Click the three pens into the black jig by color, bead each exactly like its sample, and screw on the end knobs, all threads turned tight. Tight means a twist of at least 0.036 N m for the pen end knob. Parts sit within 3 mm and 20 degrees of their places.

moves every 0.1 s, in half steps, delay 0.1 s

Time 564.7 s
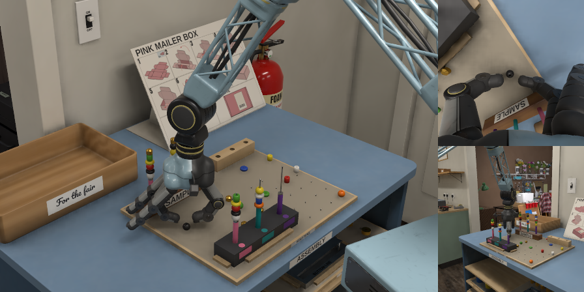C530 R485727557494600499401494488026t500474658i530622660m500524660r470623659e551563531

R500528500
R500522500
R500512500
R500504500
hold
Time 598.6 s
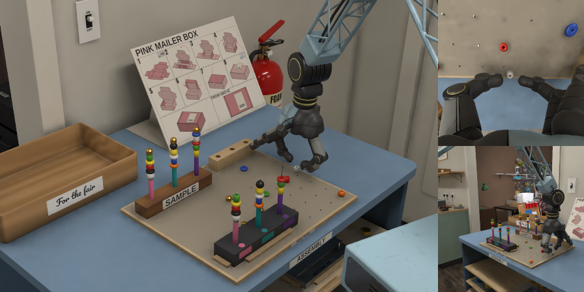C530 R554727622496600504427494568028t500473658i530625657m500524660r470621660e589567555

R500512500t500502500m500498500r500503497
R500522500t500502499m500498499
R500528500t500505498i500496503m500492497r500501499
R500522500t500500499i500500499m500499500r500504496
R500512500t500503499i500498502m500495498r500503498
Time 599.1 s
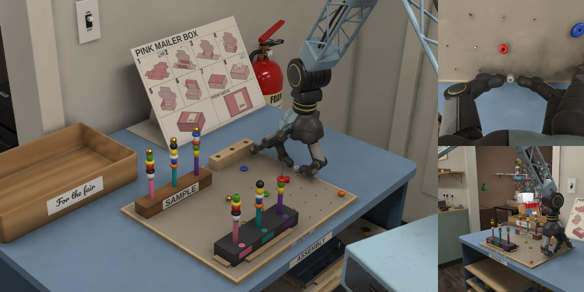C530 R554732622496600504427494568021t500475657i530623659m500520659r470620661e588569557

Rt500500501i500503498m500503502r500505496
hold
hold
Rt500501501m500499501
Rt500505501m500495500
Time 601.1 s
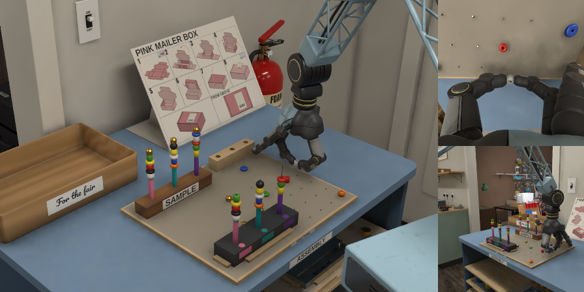C530 R554727622496600504427494568011t500480658i530614666m500514660r470616664e589567555

R500500500r500498502
hold
R500494496r500501499
R494476478
R488454454
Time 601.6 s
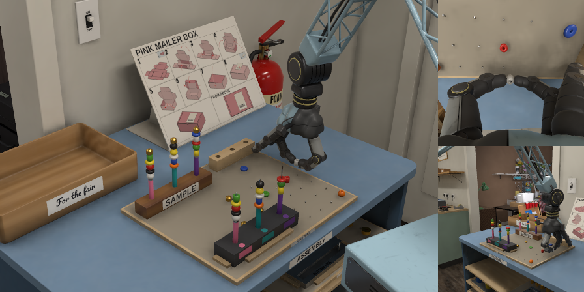C530 R554727622496600504427494568011t500480658i530615665m500514660r470615665e589567555

R481432430r500499501
R479422418
R478418416
R477418414r500501499
R477418412
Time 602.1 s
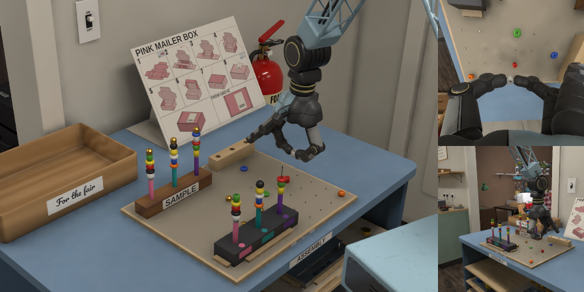C530 R549708603495600505427493568011t500480658i530615665m500514660r470615665e588550540

R477418412
R476420410
R474430406
R473456400
R471482397
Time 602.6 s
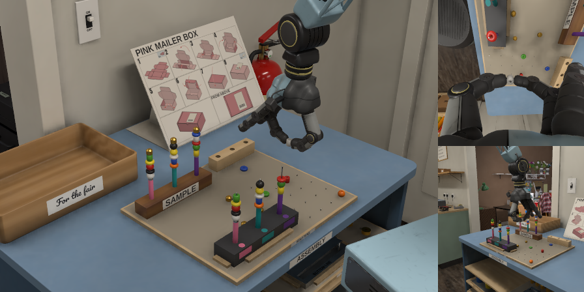C530 R543690582495600505427493568011t500480658i530615665m500515660r470614666e589532517

R476508413
R482520436
R490518466
hold
R500500500
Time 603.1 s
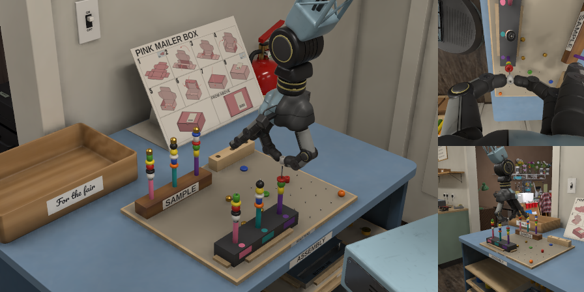C530 R538691563496600505427494568011t500480658i530615665m500515660r470614666e586528508

hold
hold
R501506502
R503512501
R501522502
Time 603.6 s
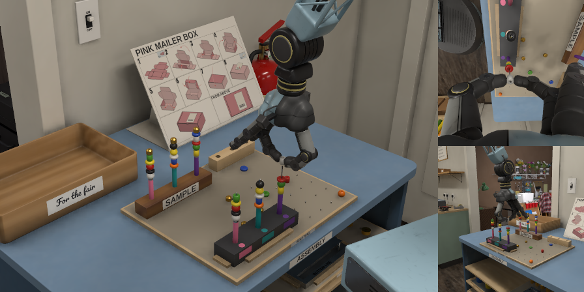C530 R538691563496600504427494568011t500480658i530615665m500515660r470614666e586528508

R500526500
R500532500
R500534500
R502524499
hold
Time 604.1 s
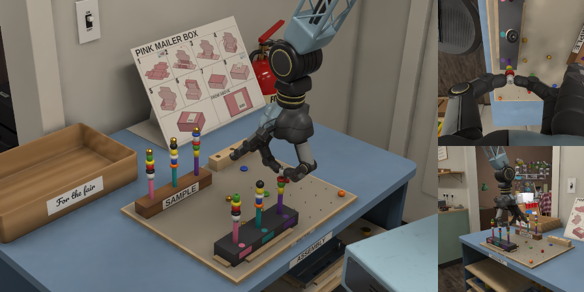C530 R538698563496600504427494568011t500480658i530615665m500515660r470614666e583532513

R502500499
hold
Ri500501499r500502498
Rt500501500m500499500r500501499
R500502500t500499500i500501500m500501500r500501500
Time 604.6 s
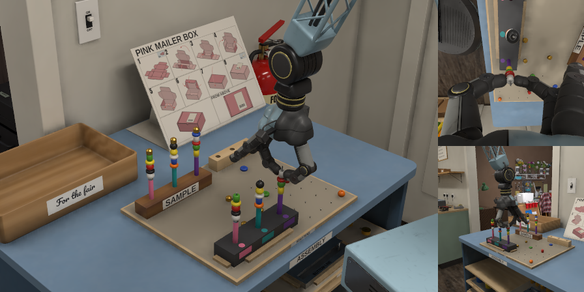C530 R538699563496600504427494568011t500480658i530615665m500515660r470613667e582532514

R500500500
R500496500t500498500i500502499m500501500
R500488500m500501500r500501499
R501482502500502500500t500496500m500503500r500501500
R504474516500510500500t500494500i500503498m500508500r500503498
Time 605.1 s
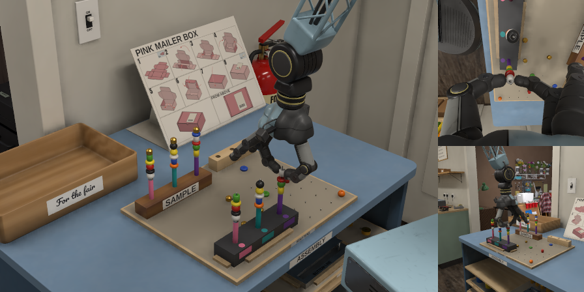C530 R538698563496600504427494568014t500479658i530615665m500516660r470613666e583532513

R511472535500522500500t500493500i500506495m500509500r500507494
R517490566500542500500t500496500i500507494r500508493
R520516592500558500500i500505495r500508493
R511534604500566500500
R496536603500568500500i500505496r500503497e457550554
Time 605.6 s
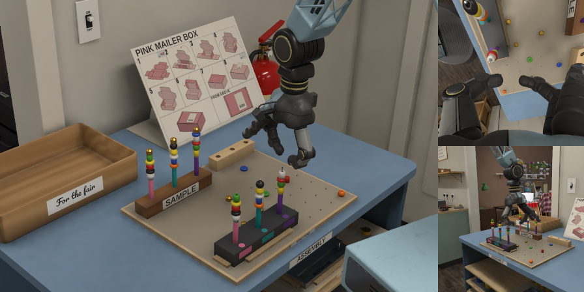C530 R542697578497600505454494588029t500473658i530619662m500525661r470622659e582533515

R477534598500570500500i500503497e445556549
R460534596502570499500r500501499e433562545
R448536594502568499500i500505496e425568538
R442536593503566501500
R442538593503566501500
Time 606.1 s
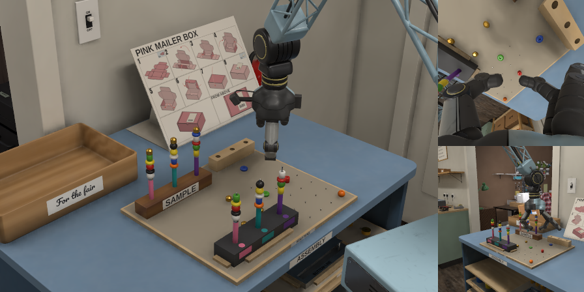C530 R533706603501600504514495599030t500472658i530619662m500526661r470624657e567548528

R443542590504568500500
R449560577502566499500i500504497
R458576560503562501500
R475578537503548501500i500502498
R488564516503532501500
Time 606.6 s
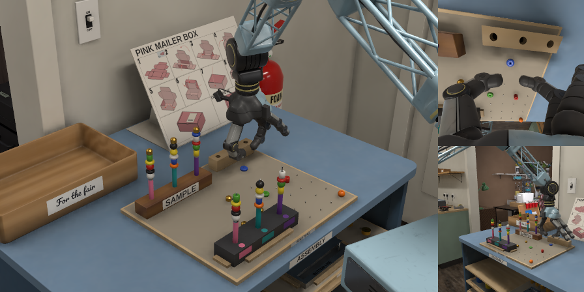C530 R521721623504600503567495574030t500472658i530624657m500526661r470624657e549572538

R498534504503516501500
R500512500
R500500500
hold
hold
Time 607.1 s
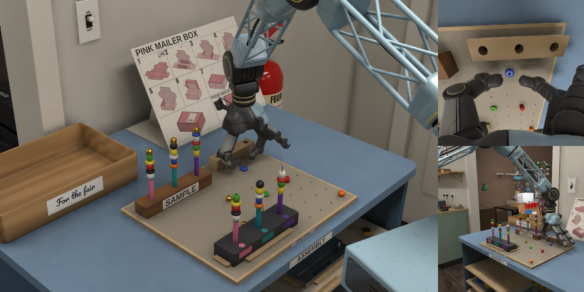C530 R520727624505600504574494567030t500472658i530625656m500526661r470624657e545580540

hold
R500512500
R499522498
R499528498
R500524500
R502514499
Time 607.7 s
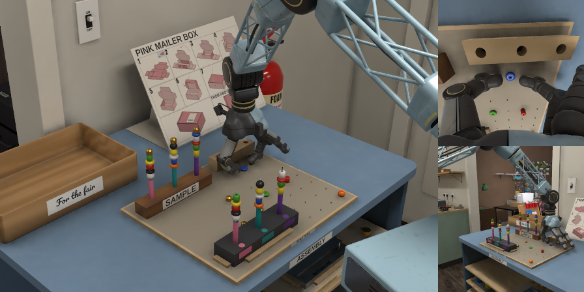C530 R520732623505600504574494567030t500472658i530625656m500526661r470624657e544582541

hold
hold
Rt500501500m500498499
R501502502t500504500m500494499
hold
Rm500495500
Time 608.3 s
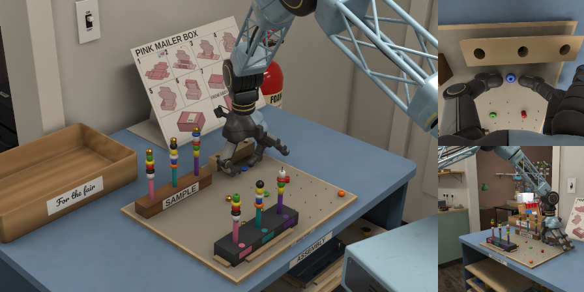C530 R520733623504600504574494567025t500474657i530625656m500523660r470624657e544583542

Rt500503500m500496500
Rt500503500m500496500
Rt500503500m500495500
Rt500504500m500495500
R503500501t500504500m500495500
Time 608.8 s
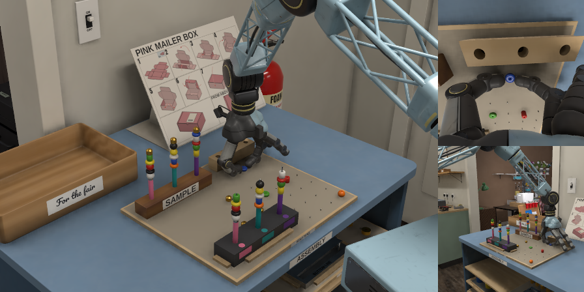C530 R520733623504600504574494567017t500477658i530625656m500517660r470624657e544583542

Rt500499500m500499500
Rt500501499i500496503m500498498r500497503
Ri500493506r500495504
Rt500503499i500493506m500497499r500493505
R500496500i500493506r500492506
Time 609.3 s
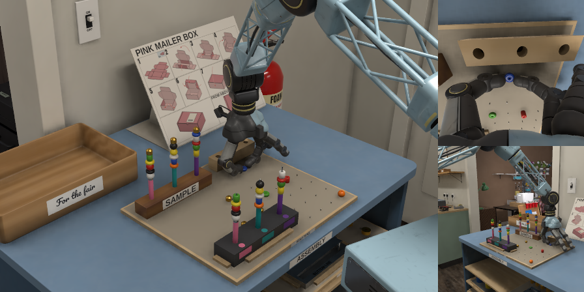C530 R520733623504600504574494567013t500478657i530622659m500514659r470622659e544583542

R500492500i500493505
R500486500
R500480500i500496503m500497499r500496503
R500478500
R500480500i500498502r500496503
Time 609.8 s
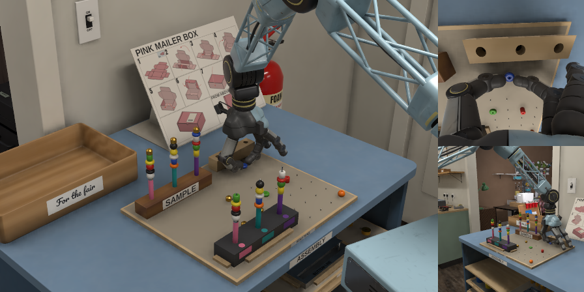C530 R520729624504600504574494567012t500478657i530613666m500514660r470614665e545581541

R500488500
Ri500499500
Ri500501499
hold
R502496496500498500500i500499500
R507476475500484500500
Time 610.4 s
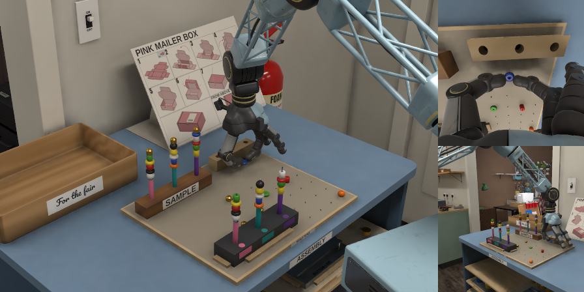C530 R520727623504600504574494567012t500478658i530612667m500514660r470610668e545580540

R515452453500468500500
R521430431500452500500
R525422419500444500500
R526418412500440500500
R528416411497440499500
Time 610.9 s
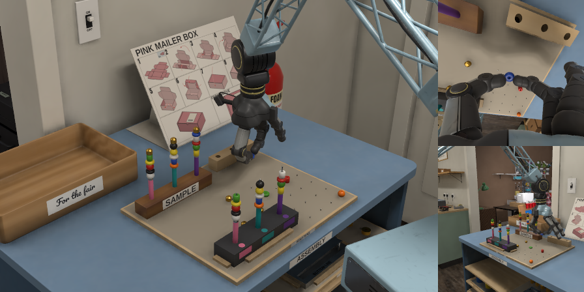C530 R524713609502600506545493589012t500478658i530610668m500514660r470610668e553562532

R529418413497438499500
R527420414497438499500
R527422409497438499500
R527428406499438498500
R530452398499436498500
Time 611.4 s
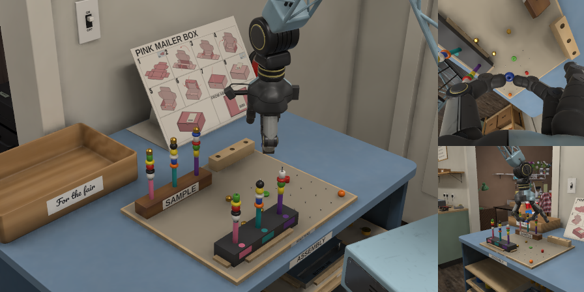C530 R531694588499600507496493600012t500478658i530610668m500514660r470610668e570538516

R530480395497436499500
R528506411496448498500
R521518435496464498500
R511516466497482499500
hold
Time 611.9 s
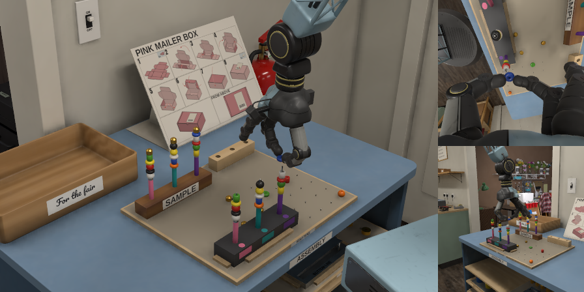C530 R538690563497600506448494585012t500478658i530610668m500514660r470610668e583528505

hold
R498500501
hold
R500500500500500500500
R501504502
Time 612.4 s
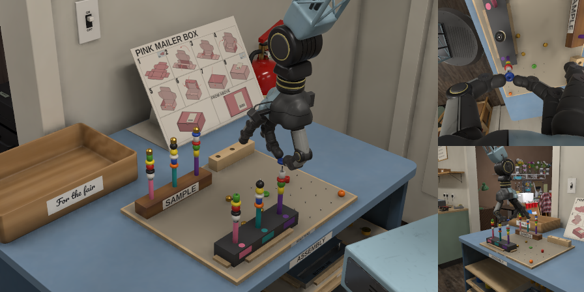C530 R538690563497600505447494585012t500478658i530610668m500514660r470610668e583528505

R500510500
R500518500
R502524499
R502522499
hold
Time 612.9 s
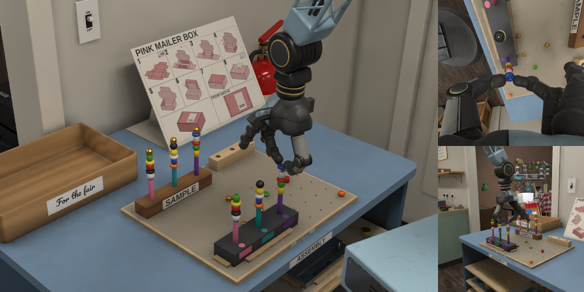C530 R538694563497600505447494585012t500478658i530610668m500514660r470610668e581529507

R500502500
hold
hold
Rt500501500m500498499
R500502500t500500499m500499500
R500500500t500499500m500501500
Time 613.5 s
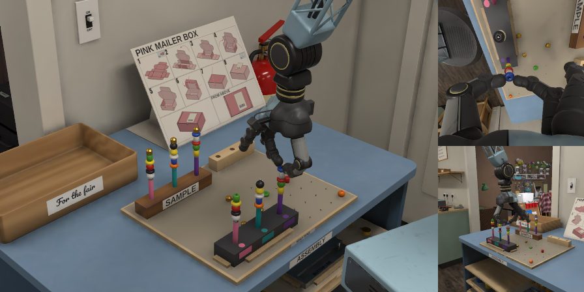C530 R538695563497600505447494585012t500478658i530610668m500514660r470610668e581530508

R500496500
R500488500t500498500m500502500
R500480500500498500500t500496500i500507495m500507500r500507495
R498458504500484500500t500493500i500510493m500510500r500510493
R490440510500468500500t500495500i500510493r500511492
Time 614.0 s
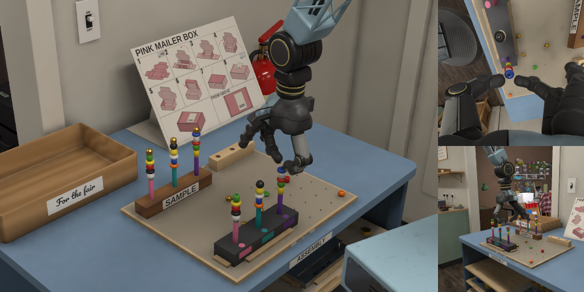C530 R538693563497600505447494584016t500477657i530611667m500516660r470611667e582529507

R467452528500448500500t500498500i500508494r500508494
R445484545500434500500i500506495r500505496
R431524557497428499500r500503497
R435548555498426501500
R444570548500426500500r500501499
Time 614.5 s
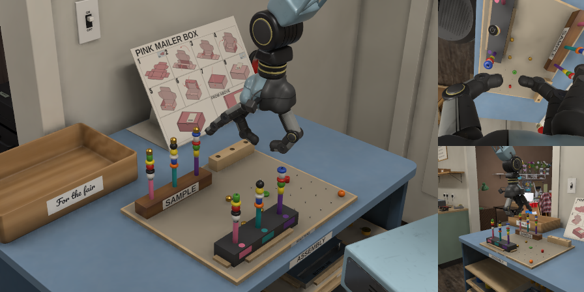C530 R526687573495600502411495545028t500473657i530623658m500524660r470623658e585531512

R451584539501426502500r500504496
R455594535501428502500
R461600533501428502500i500501500r500504497
R462604531501428502500
R463602528501430502500r500502498
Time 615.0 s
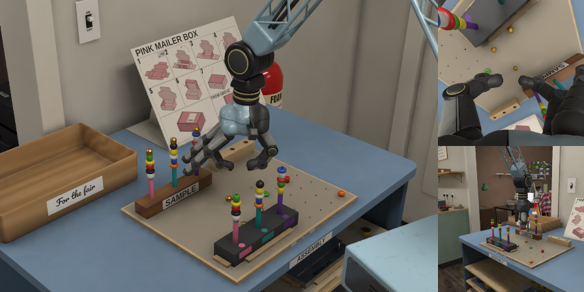C530 R515710583495600498402495480028t500473657i530625657m500524660r470624658e579550536

R472588523501444502500
R483568514501464502500
R492538507501482502500
hold
hold
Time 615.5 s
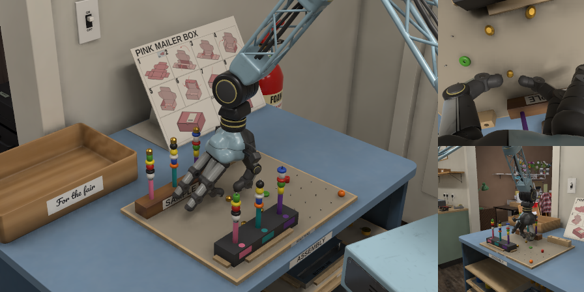C530 R509727587496600496416494446028t500473657i530625657m500524660r470625657e575568551

hold
R500512500t500502500m500498500
R500522500m500498499r500499501
R500526500t500504499i500496503m500493497r500495504
R500522500t500500501i500499500m500499500r500499500
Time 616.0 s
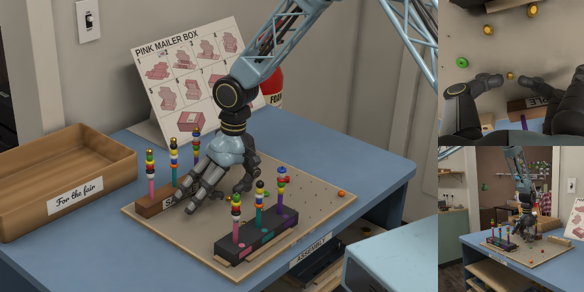C530 R509730587495600496416494447025t500474657i530625657m500523660r470625657e574570552

R502514499t500502499i500498502m500495498r500498502
Rt500500501i500503498m500502502r500503497
R500500500m500502501
hold
Rt500501500m500499500
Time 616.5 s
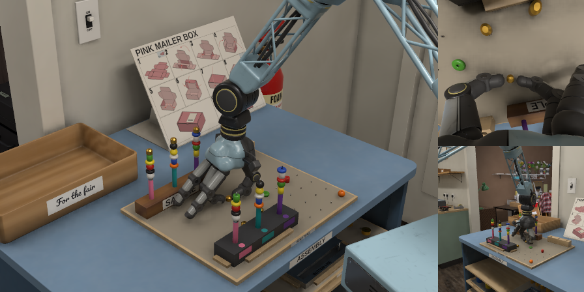C530 R509732587495600497416494447022t500476658i530624657m500521660r470624657e573571552

Rt500505500m500495500r500501500
hold
Rm500496500
Rt500504500m500495500
hold
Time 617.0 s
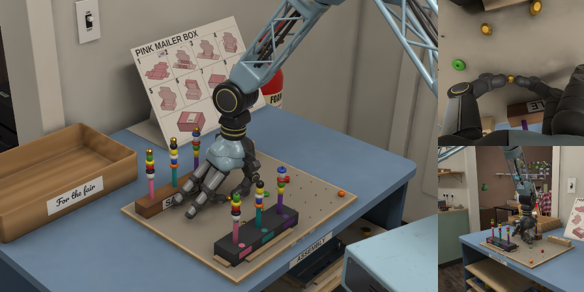C530 R509732587495600497416494447014t500480658i530624658m500517660r470625656e573571552

Rt500500501m500500501
Rt500500499i500499500m500498498r500499501
Rt500501498i500496504m500496497r500495504
R500498500i500493506r500492507
R500492500t500503499i500493505m500495499r500492507
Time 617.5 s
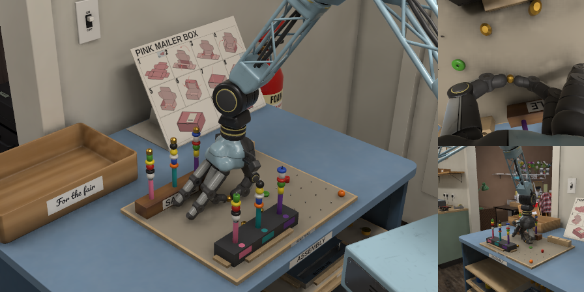C530 R509732587495600497416494447012t500480658i530621660m500515659r470623658e573571552

R500484500i500493505m500496499r500492506
R500480500i500494504m500497499
R500478500t500501500i500494504m500498499r500497502
R502480499r500497502
R500486500i500497502
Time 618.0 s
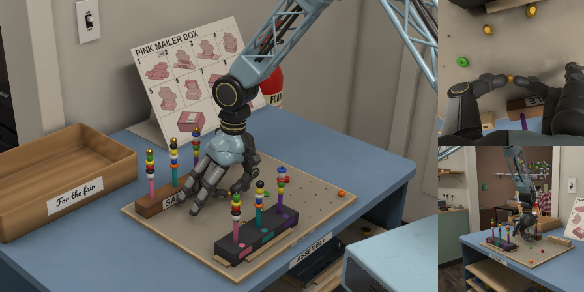C530 R509728587495600497416494447011t500480658i530611668m500515660r470613667e574569551

Ri500499500r500498501
hold
hold
R500470500500490500500i500502499
R502438499500476500500
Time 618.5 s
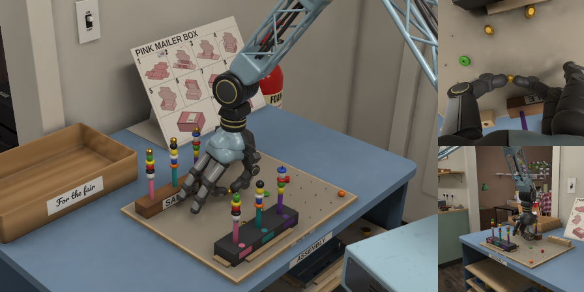C530 R509727587495600496416494446011t500480658i530608669m500515660r470610668e575568551

R505406497500462500500
R509394492500452500500
R514388488498444501500t500503499i500499500m500497499r500499500
R523390480498438501500i500498501m500496499r500498501
R534402471499432498500i500496502m500496498r500496502
